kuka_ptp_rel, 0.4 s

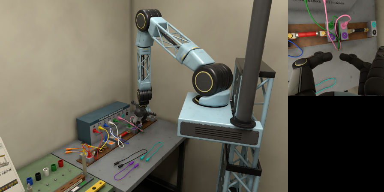R joints 33 56 -5 121 22 -21 59, 521 -413 118, 20 -39 -90, -47 -84 26, 19, tips 0 -22 158, 30 125 157, 0 20 160, -30 125 157. Torso joints 737. Base. Camera 78 1042 832, 26 -91 -32, -96 -28 1

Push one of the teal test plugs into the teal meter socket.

PTP_REL {A1 -13.17, A2 0.97, A3 -12.50, A4 -3.60, A5 8.53, A6 18.15, A7 -1.76}
